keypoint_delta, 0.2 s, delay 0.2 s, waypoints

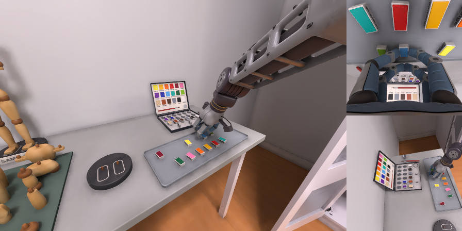R 126 277 448, -21 91 37, -86 1 -51, 13, tips 18 -14 146, 18 14 146, -18 5 142, -18 -5 142. Base. Head 18 24. Camera 303, 0 40 92, 100 0 0

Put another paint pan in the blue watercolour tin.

R495473511487500493509500506t500507497i500488496m500498500r500502500 B500500500
